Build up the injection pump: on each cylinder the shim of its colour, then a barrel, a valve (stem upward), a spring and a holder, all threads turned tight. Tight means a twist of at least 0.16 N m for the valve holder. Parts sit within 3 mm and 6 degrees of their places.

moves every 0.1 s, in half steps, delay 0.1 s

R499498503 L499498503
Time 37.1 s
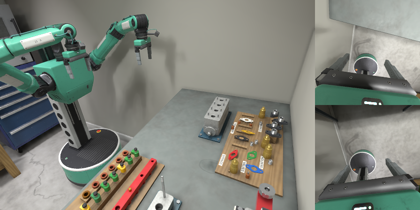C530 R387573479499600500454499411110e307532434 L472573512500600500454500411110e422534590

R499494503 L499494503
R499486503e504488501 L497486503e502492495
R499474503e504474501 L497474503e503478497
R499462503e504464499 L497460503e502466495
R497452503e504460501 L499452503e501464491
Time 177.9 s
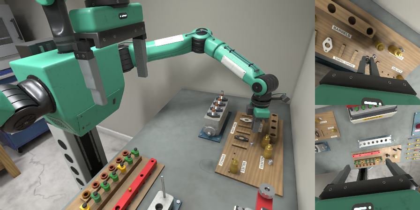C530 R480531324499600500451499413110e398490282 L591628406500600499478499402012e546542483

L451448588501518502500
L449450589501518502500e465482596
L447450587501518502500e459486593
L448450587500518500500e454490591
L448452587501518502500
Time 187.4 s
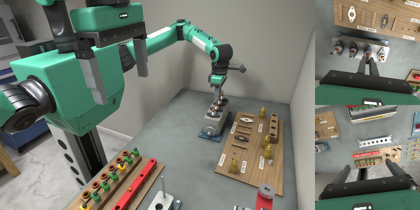C530 R480531324499600500451499413110e399491282 L560605437499600500449500414012e528535524

hold
hold
L497500499
L497504499
L497506497499500498500
L497508497
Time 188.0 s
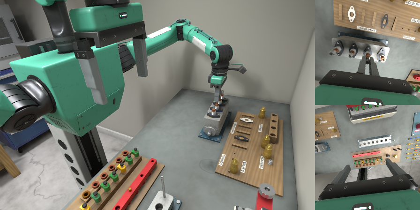C530 R480531324499600500451499413110e399491282 L560606437500600500449500414012e529535524

L497508499
L498508501
L498510501
L498510501
L498508501
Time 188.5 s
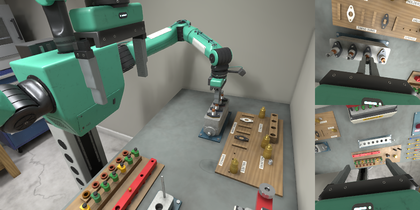C530 R480531324499600500451499413110e399491282 L560609437500600500449500414012e529536524

hold
L497500499
hold
hold
L498498501500500500512
hold
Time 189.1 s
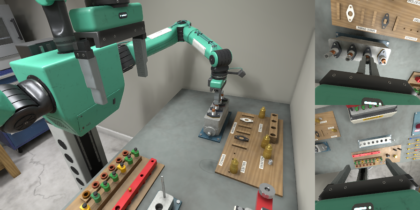C530 R480531324499600500451499413110e399491282 L560610437500600500449500414012e529536523

hold
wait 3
L497488499
L497476499
L497464499
L500460494500502500500e501480491
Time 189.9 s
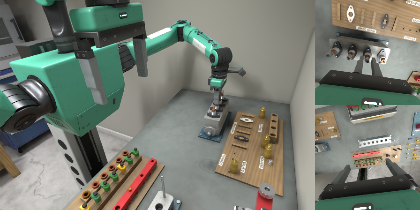C530 R480531324499600500451499413110e399491282 L560608437500600500449500414024e529536524

L512474474500508500500
L523494453500514500500
L533512433500520500500
L541520419500524500500
L543524414500526500500
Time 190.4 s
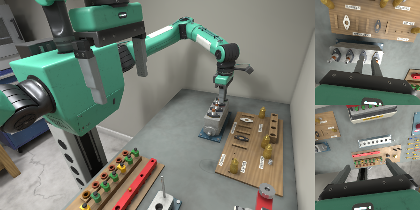C530 R480531324499600500451499413110e399491282 L565604428500600500441500419024e534532514

L543526412499528498500e540504400
L543526412499528498500e535506398
L545524412499526498500e531514397
L546524411499526498500e526520395
L545526412499528498500e520526397
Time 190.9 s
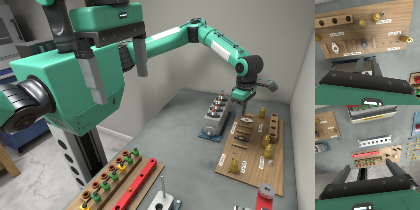C530 R480531324499600500451499413110e399490282 L577611404500600500423500436024e544533489

L545526412499528498500e515530395
L545524413500526500500e509534390
L546526415500526500500e502540389
L543530419499526498500e497546391
L533544437499520498500e491548412
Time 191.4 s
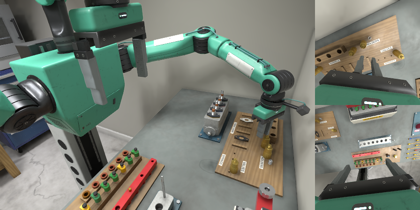C530 R480531324499600500451499413110e398491282 L589619380499600500410499457024e547541461

L520558461499512498500
L509558484
L503548497
L501532504
L499520504
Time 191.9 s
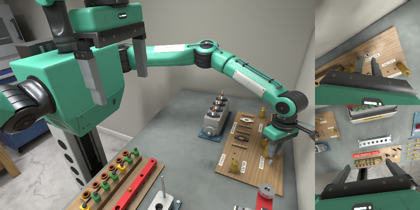C530 R480531324499600500451499413110e398491282 L594633370499600500406499466024e546552446

L499508503
L498500501
hold
hold
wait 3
L499498504
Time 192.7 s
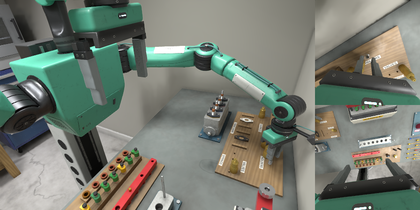C530 R480531324499600500451499413110e398491282 L594636370500600500406500466024e546554446

hold
hold
hold
L496506501500502500500
L496516501
L496528501
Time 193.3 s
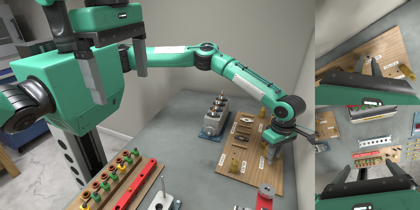C530 R480531324499600500451499413110e398491282 L595636371500600500406500467024e546554446

L498534501
L499528503e495518487
L499516503e496508489
hold
hold
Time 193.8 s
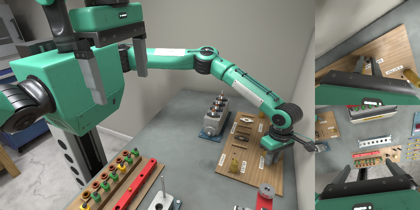C530 R480531324499600500451499413110e398490282 L594643371500600500406500467024e545558445

hold
L498498501500500500483
hold
hold
hold
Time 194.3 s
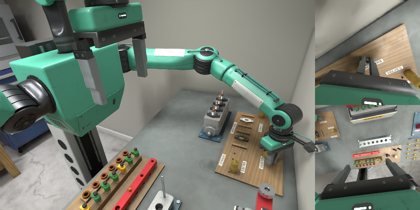C530 R480531324499600500451499413110e398491282 L594644370500600500406500467012e545558445

hold
hold
L499490503
L499476503
L499452503
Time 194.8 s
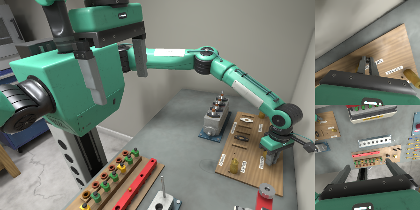C530 R480531324499600500451499413110e398491282 L594643371500600500406500467012e545558445

L497432503
L491414510500496500500
L484406521500494500500e503444533
L471412538500488500500e503436554
L458426554499480503500
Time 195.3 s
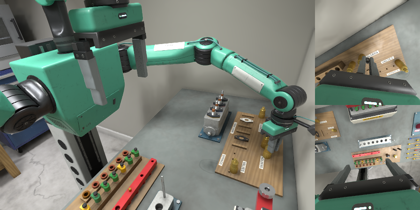C530 R480531324499600500451499413110e398491282 L593625372500600500406500465012e546547451

L446446568499474503500
L441462577501472502500
L438474582500470500500e492468590
L436478583500470500500e487468588
L436478581501470502500
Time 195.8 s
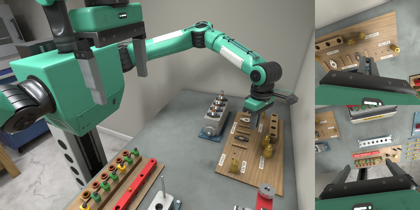C530 R480531324499600500451499413110e398491282 L580612390500600500417500445012e546534475

L436476583501470502500
L436478583501470502500
L436480583501470502500e471488585
L439482578501470502500
L443482572501472502500
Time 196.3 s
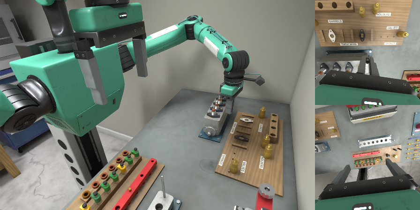C530 R480531324499600500451499413110e399491282 L563606412500600500435500424012e539530500

L453490559501478502500
L466498542501484502500
L480506522
L493510509502498499500
L498508501
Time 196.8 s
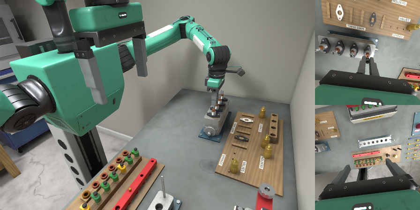C530 R480531324499600500451499413110e399491282 L553604425499600499449499414012e533531515

hold
hold
hold
hold
hold
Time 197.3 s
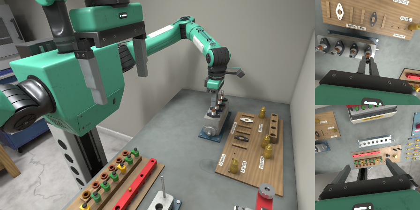C530 R480531324499600500451499413110e399491282 L553605425499600500449500414012e533531515

L497500499
hold
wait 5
L497500499
L497502497
L495506498
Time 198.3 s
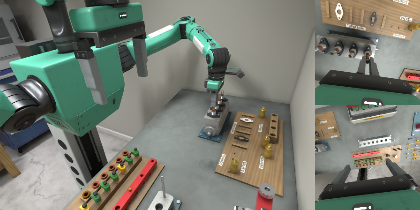C530 R480531324499600500451499413110e399491282 L553606425499600500449500414012e533531515

L496508499
L497508499
L498508501e503494490
L498508501e503494490
L498508501e504500492
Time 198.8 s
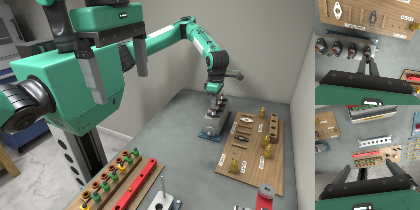C530 R480531324499600500451499413110e399491282 L553608425499600500449500414012e534531514

L498506501e504508494
L498502501e503506497
hold
hold
L498498501500498500512
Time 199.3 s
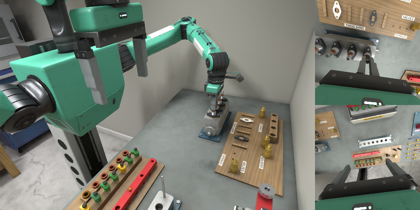C530 R480531324499600500451499413110e399490282 L553610425499600500449500414012e534532514

hold
hold
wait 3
L497488499
L497476499
L501464502
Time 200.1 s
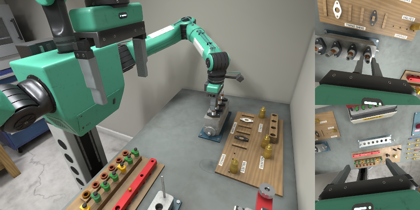C530 R480531324499600500451499413110e399491282 L553609425499600500450500414024e534532514

L508462505
L529476511
L554494519500500500516
L575510526e503506497
L589518529e507510491
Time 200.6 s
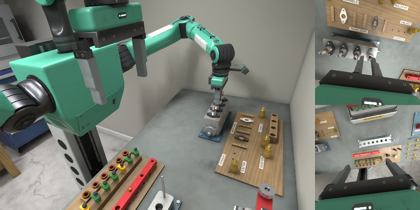C530 R480531324499600500451499413110e399490282 L559603427499600500450500414029e533531515

L594520532e510510486
L594522532
L594520532
L594520532
L594522532
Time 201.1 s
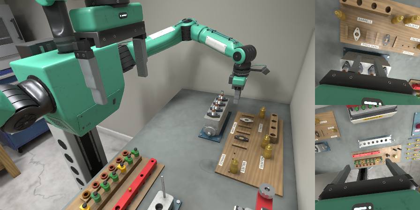C530 R480531324499600500451499413110e399491282 L584609435499600500450499414040e535534512

L594522532
L596522531e522516454
L596522531e525518444
L589526527
L579532525
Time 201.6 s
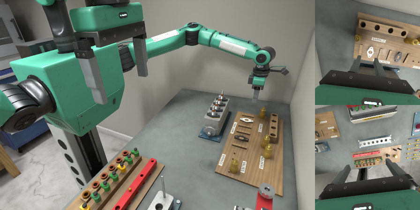C530 R480531324499600500451499413110e399490282 L611615443499600500450499414040e541539502

L557534517
L534534511
L512526504
L501516502
L498508501
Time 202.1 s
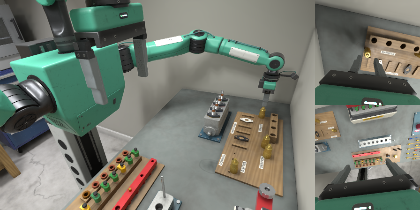C530 R480531324499600500451499413110e398491282 L624624447499600500450499414040e545547492

hold
hold
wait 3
L496496499
hold
L496496499
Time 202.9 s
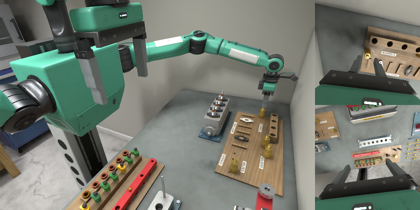C530 R480531324499600500451499413110e398491282 L624625447499600500450499414040e545548492

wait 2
L497506499
L497518499
L497534499
L498548501e505522479
L498552501
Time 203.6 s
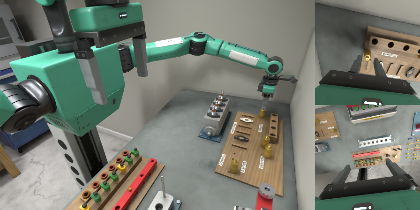C530 R480531324499600500451499413110e399491282 L624629447499600500450499413040e545550491

L497546499
L497532499
L497518499
L498506501
hold
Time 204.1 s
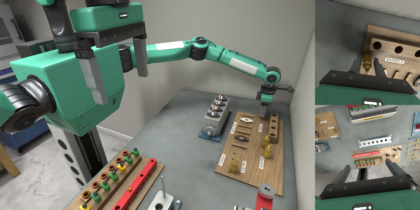C530 R480531324499600500451499413110e398490282 L625640447499600500450499413040e546555488

hold
L496496499499500498480
hold
hold
L498496501
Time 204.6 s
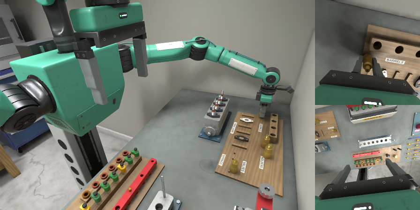C530 R480531324499600500451499413110e398490282 L624641447500600499450499413028e546555489

hold
hold
L494486500500496500500
L488474502500488500500
L472456506500468500500
L455444512500448500500
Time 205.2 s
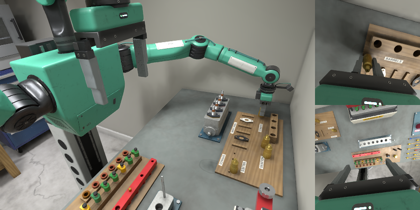C530 R480531324499600500451499413110e398490282 L623638448500600500456500410028e545553491

L440436515500430500500e478448561
L432436518500420500500e474448563
L428436518500414500500e470468568
L428436518500414500500e469484567
L430438519500414500500e467484561
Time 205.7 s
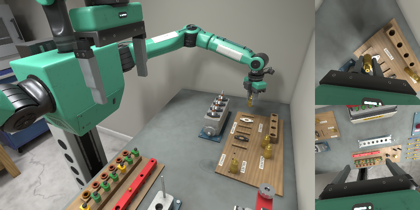C530 R480531324499600500451499413110e398490282 L607622452501600500523500403028e538542509

L430436517500414500500e468478552
L428436518499412503500e465480551
L428436518499412503500e465486549
L430438519501414502500e464490547
L430442517501416502500e466494542
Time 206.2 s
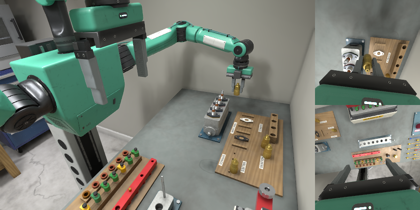C530 R480531324499600500451499413110e399491282 L589606457501600500585500448028e528537525

L433450516501420502500e471500536
L440464515501426502500e472502534
L455488512500444500500
L470508506500464500500
L484516502500482500500
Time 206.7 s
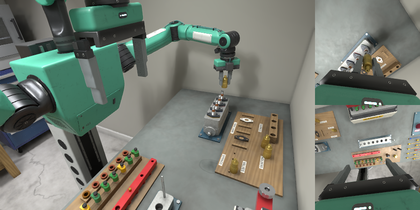C530 R480531324499600500451499413110e399491282 L575598461500600500600500508028e520538536

L494516500
L497510499
hold
L496496499500500500500
L496496499
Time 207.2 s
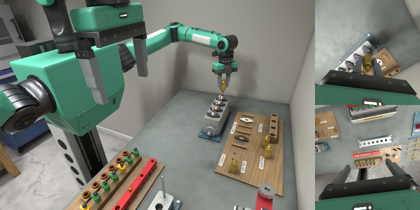C530 R480531324499600500451499413110e399491282 L574601461500600500599500513028e519539537

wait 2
L498498501
L496502501
L496506501
L496508501
L498506501
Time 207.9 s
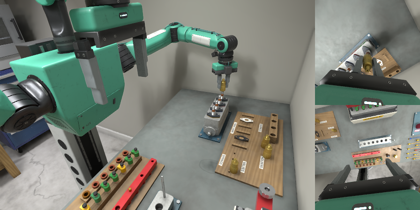C530 R480531324499600500451499413110e399491282 L574602462500600500599500513028e519540537

L497506499
L497508499
L497508499
L497508499
L496508499
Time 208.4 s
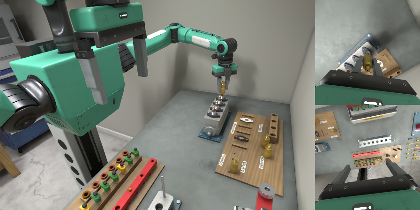C530 R480531324499600500451499413110e399491282 L574605462500600500599500513028e519540537

L496508499
L498506501
L498506501
L497508499e504512499
L497508499
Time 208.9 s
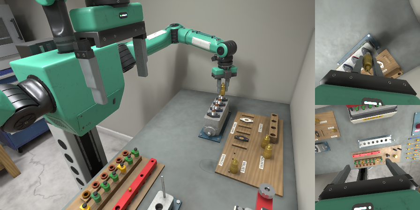C530 R480531324499600500451499413110e399491282 L574608462500600500599500513028e519541537

L497508499
L497506499
L496508499
L496508501
L496508501
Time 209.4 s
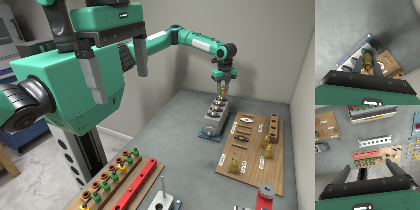C530 R480531324499600500451499413110e399490282 L574611461500600500599500513028e520543537

hold
L497500499
hold
hold
L496496499500544500500
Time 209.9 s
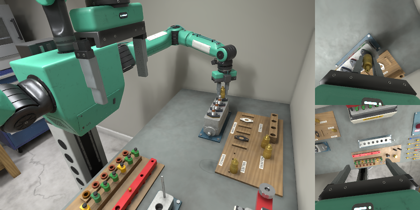C530 R480531324499600500451499413110e399490282 L574612462500600500599500513028e520543537

L496496499500588500500
L496496499500606500500e500498500
L496496499500608500500
L496496499500610500500
L496496499501610502500e503496497
